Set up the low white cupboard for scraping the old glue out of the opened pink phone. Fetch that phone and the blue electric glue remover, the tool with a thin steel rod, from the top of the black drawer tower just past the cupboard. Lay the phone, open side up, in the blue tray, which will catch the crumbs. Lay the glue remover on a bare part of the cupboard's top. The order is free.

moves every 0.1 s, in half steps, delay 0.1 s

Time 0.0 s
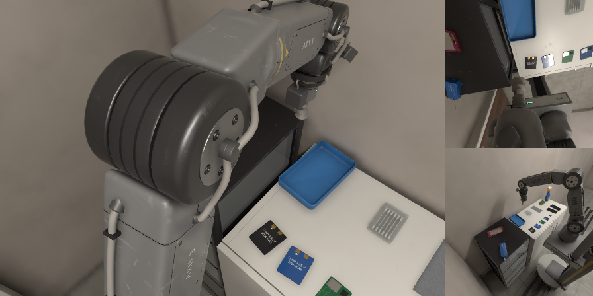C553 R530625366500600500573500431040e486549295

hold
B500505500
B500518500
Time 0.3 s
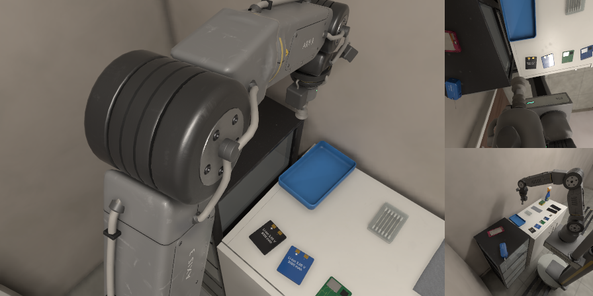C553 R530625366500600500573500431040e486549295

B500534500
B500545500
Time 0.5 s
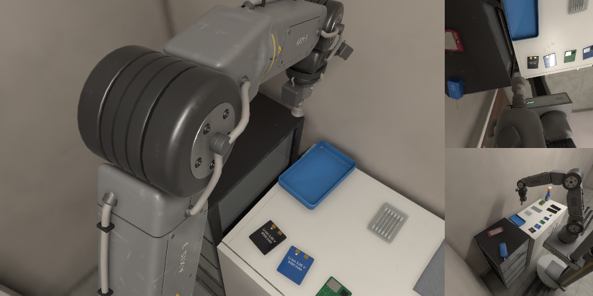C553 R527625369500600500573500431040e484549297

B500548500
B500541499
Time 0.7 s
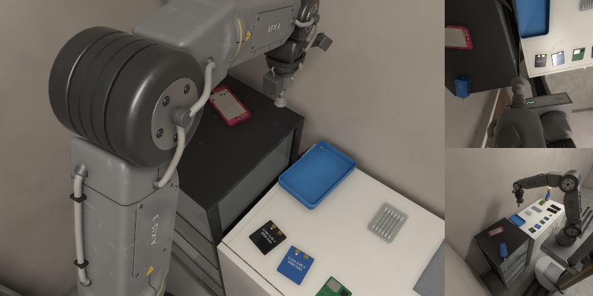C553 R517625378500600500573500431040e473549307

B500527499
B500510500
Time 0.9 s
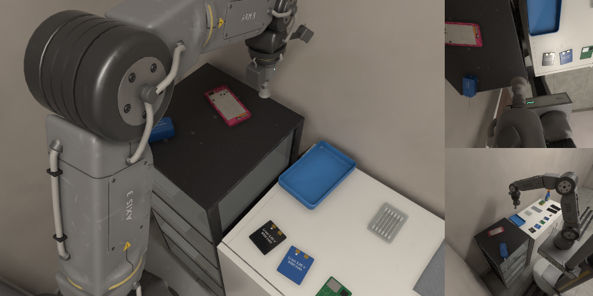C553 R512625383500600500573500431040e468549312

hold
hold
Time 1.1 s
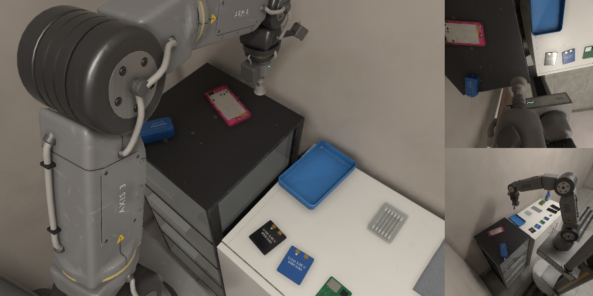C553 R512625383500600500573500431040e468549312

hold
hold
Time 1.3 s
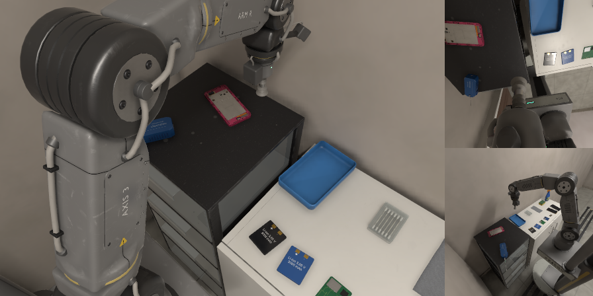C553 R512625383500600500573500431040e468549312

hold
R496510512500494500500
R488520526500488500500
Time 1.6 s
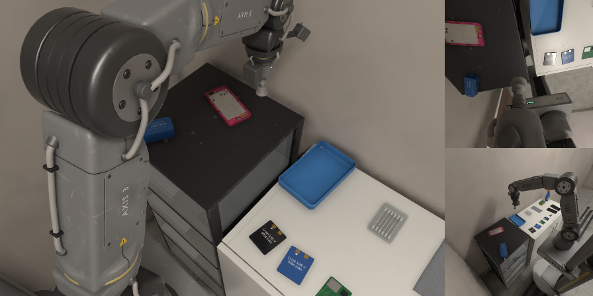C553 R512625383500600500573500431040e468549312

R481532545500484500500
R475542558500478500500
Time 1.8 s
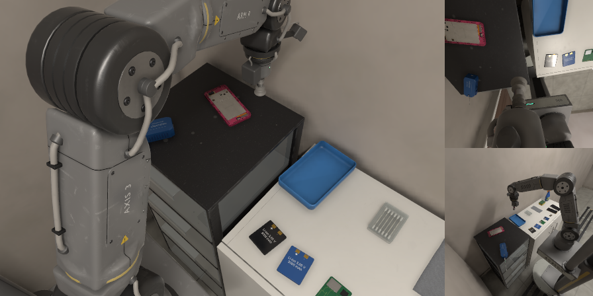C553 R510628387500600500577500436040e469551316

R471552567500476500500
R470556573500476500500
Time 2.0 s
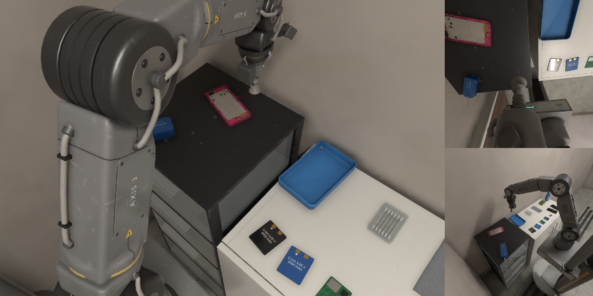C553 R508631392500600500581500441040e470553319

R468556574502476499500
R468556574502476499500
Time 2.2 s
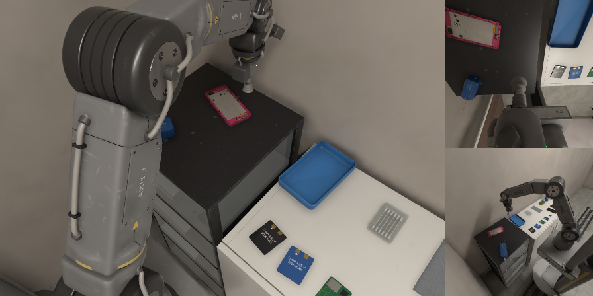C553 R504639402500600499587500451040e472559329

R466556575500476500500
R469558576500476500500
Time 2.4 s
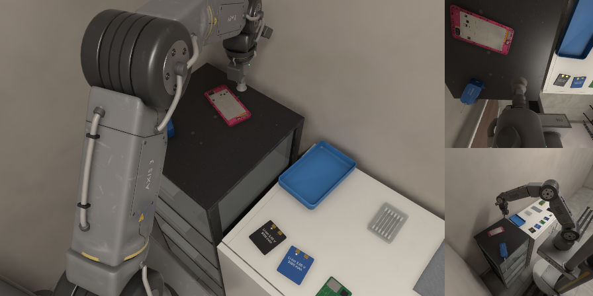C553 R501644408500600500590500457040e472562332

R470560573501476502500
R471562567503476501500
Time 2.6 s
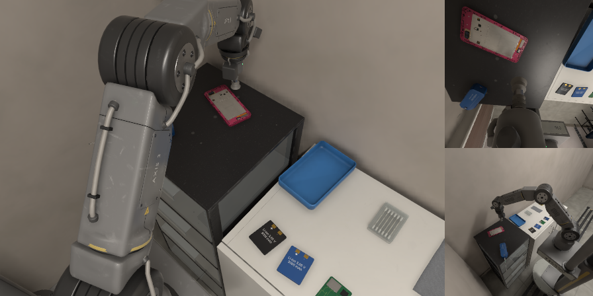C553 R497652418500600499595500468040e473572343

R475564555502480499500
R481562542502486499500
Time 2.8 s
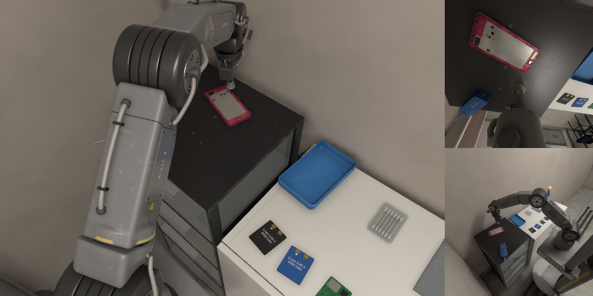C553 R494659426500600500597500476040e473579348

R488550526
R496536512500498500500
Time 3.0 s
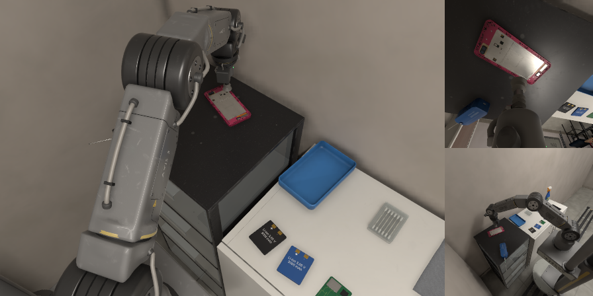C553 R492666430500600500598500481040e473584351

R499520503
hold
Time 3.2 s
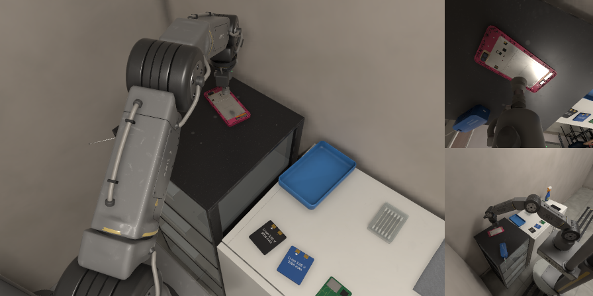C553 R492669431500600500598500481040e473586352

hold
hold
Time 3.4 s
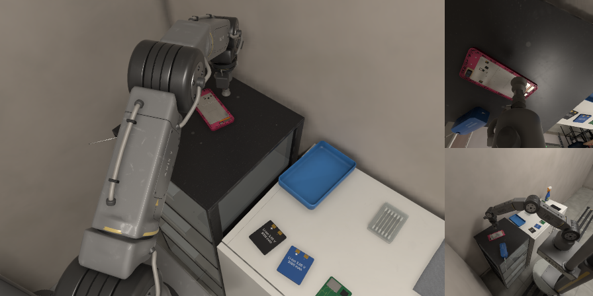C553 R492669431500600500598500481040e473586352

hold
hold
R483502496
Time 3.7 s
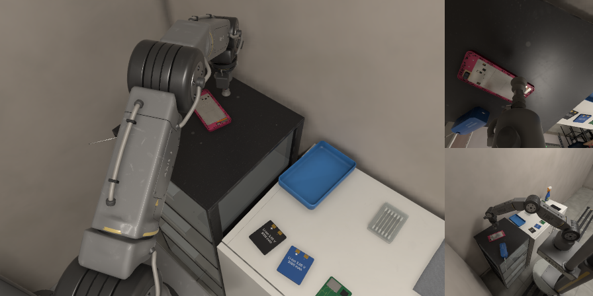C553 R492669431500600500598500481040e473586352

R467504492
R451506486
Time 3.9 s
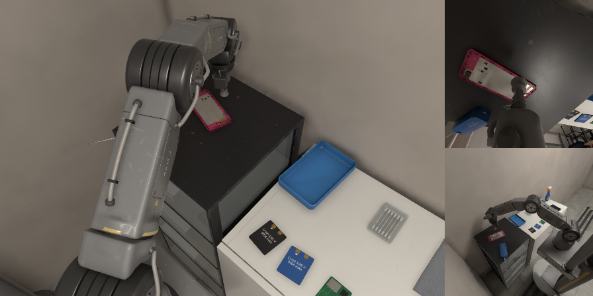C553 R488670430500600500598500481040e472584352

R443510484
R452522487
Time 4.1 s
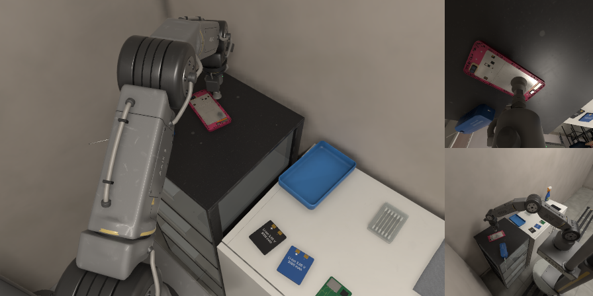C553 R484670428500600500598500481040e470583351

R470534493500500500460
R485540495
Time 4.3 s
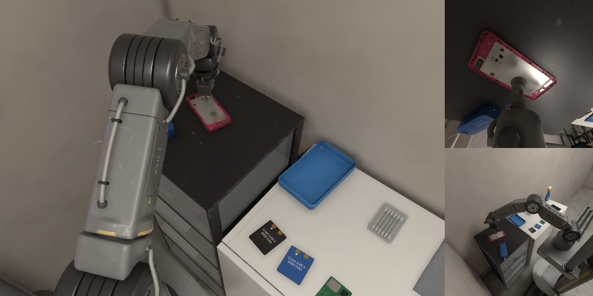C553 R478674427500600500598500481040e467582352

R494536499
R500528500
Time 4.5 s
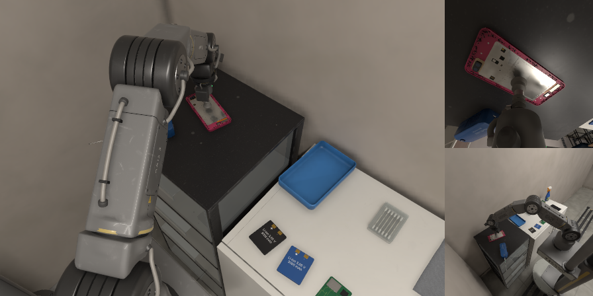C553 R478678427500600500598500481000e467584353

R500518500
R500508500
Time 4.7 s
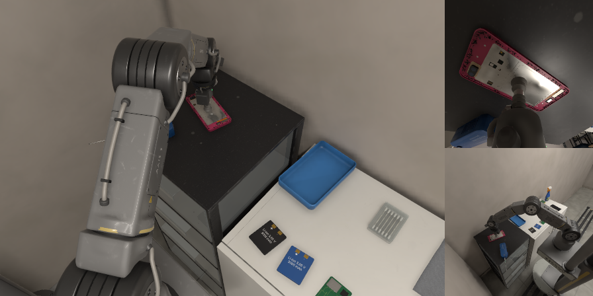C553 R478680427500600500598500481000e467585353

hold
hold
R500496500
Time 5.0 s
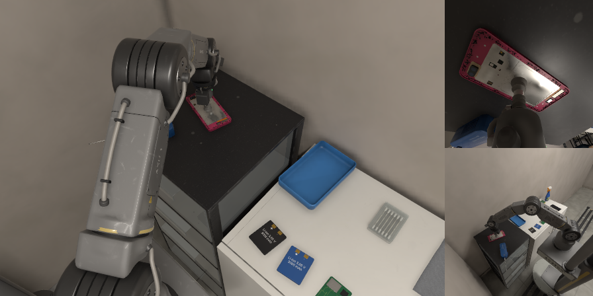C553 R478680427500600500598500481000e467585353

R503482498500502500500
R515464491500510500500
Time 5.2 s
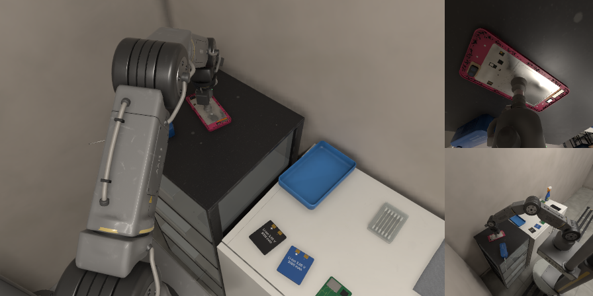C553 R478680427500600500598500481000e467584353

R533454477500520500500
R555464463500530500500
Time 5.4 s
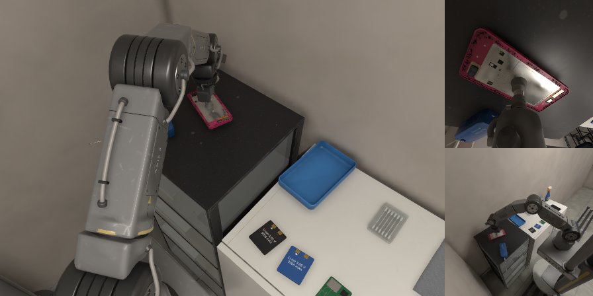C553 R480675425500600500597500476000e468582352

R575478451500536500500
R584490446500538500500
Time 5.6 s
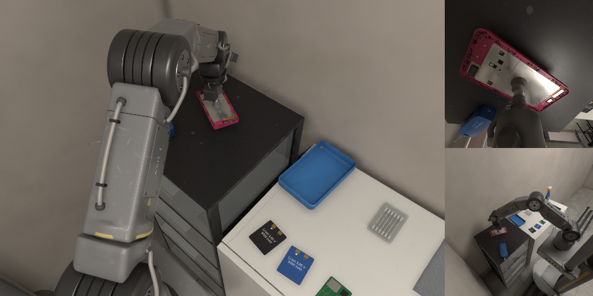C553 R487672421500600500593500464000e469578348

R584496446498538501500
R584498446498536501500
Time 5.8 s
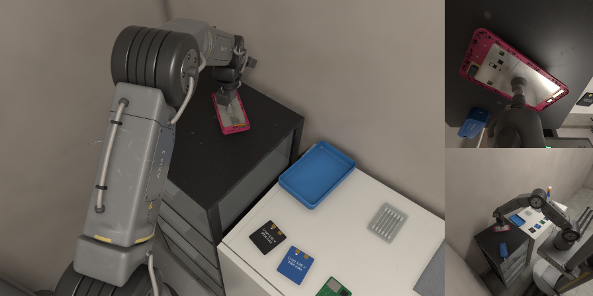C553 R499671413500600500585500447000e474574344

R584500446500536500500
R584498446500538500500
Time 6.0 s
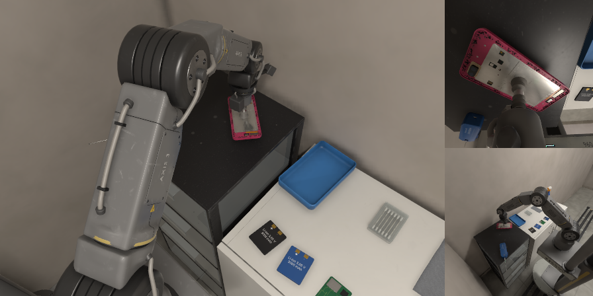C553 R508671407500600500577500436000e477573341

R584500446500538500500
R584500446499538498500
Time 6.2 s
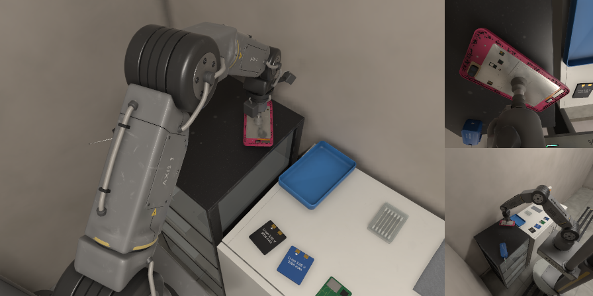C553 R517671401500600500566500425000e481572339

R584500446499538498500
R583502448500536500500
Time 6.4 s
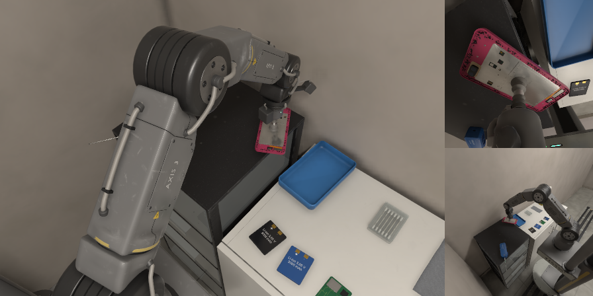C553 R527671395500600500555500416000e484572337

R585508447500536500500
R581520448500536500500
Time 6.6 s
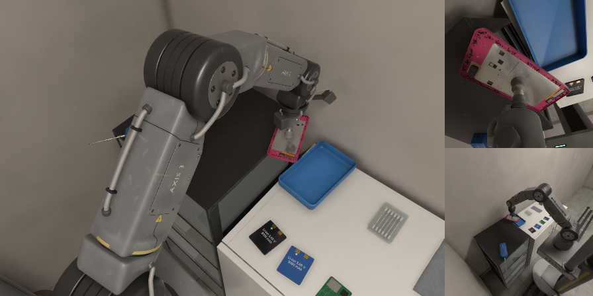C553 R536672389500600500542500409000e488573336

R573536450500538500500
R558550461502538499500
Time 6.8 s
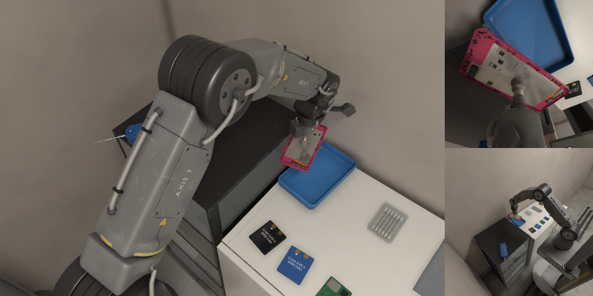C553 R543674385500600500532500405000e490574335

R542558474502536499500
R525550484499532498500
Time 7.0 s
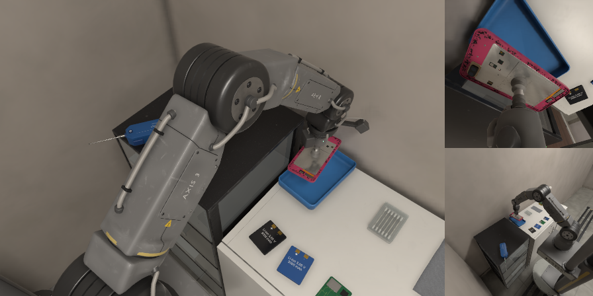C553 R549682380500600500515500401000e496580336

R515536491499526498500
R507516496500514500500
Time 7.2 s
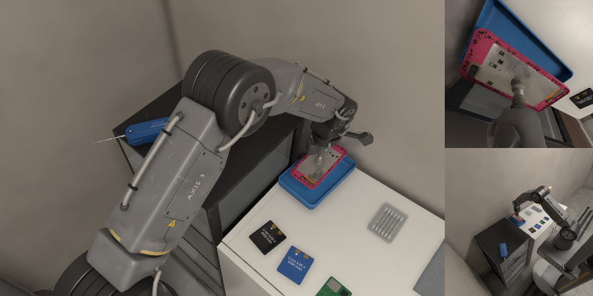C553 R551687379500600500505500400000e497582338

hold
R499500498
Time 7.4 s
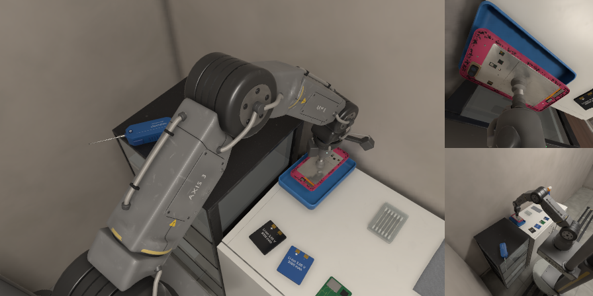C553 R552687379500600500503500400000e497583338

hold
R500502500
R500514500500498500500
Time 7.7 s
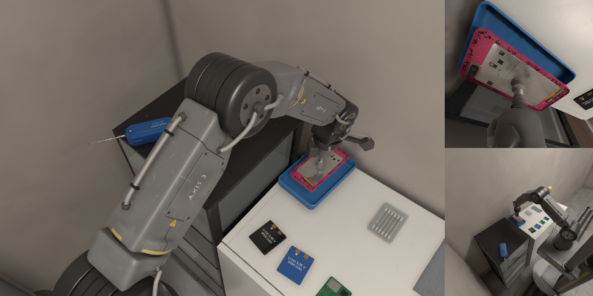C553 R551687379500600500503500400000e497583338

R498528501
R498536501
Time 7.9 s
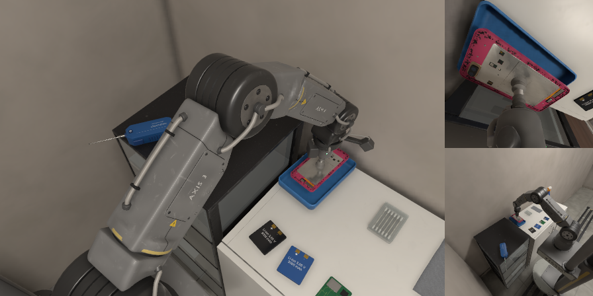C553 R552689379500600500503500400000e498584338

R500536500
R500532500
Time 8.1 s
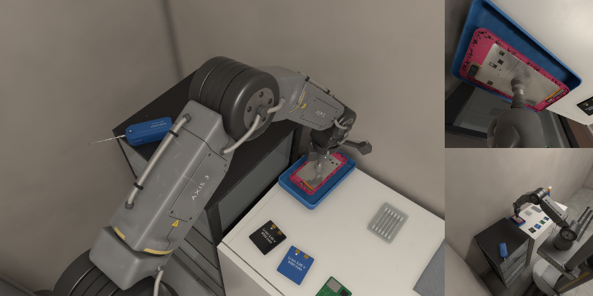C553 R551693379500600500504500400000e498586339

R500526500
R499520498
